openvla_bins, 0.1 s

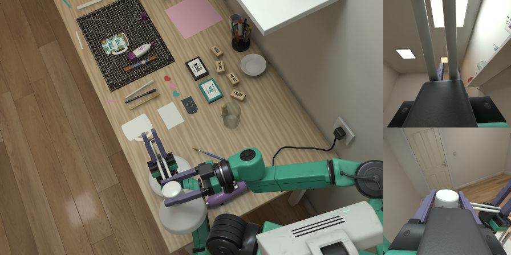R -63 170 1020, -94 33 8, -18 -68 71, 55. L -120 22 1114, -28 -78 -56, 92 -39 8, 17. Camera 1423, -10 -41 -91

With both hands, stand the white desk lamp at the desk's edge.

128 129 129 129 128 129 255 129 129 129 128 129 128 183
